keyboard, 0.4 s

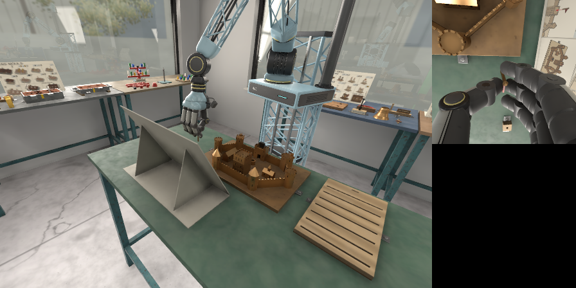R -77 359 792, -5 99 -11, -68 -11 -72, 0, tips 0 -12 175, 30 3 176, 0 9 179, -30 7 176. Base. Camera 483, 1 47 88, 100 -3 0

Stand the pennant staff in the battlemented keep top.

> d74 r19 s51 j1
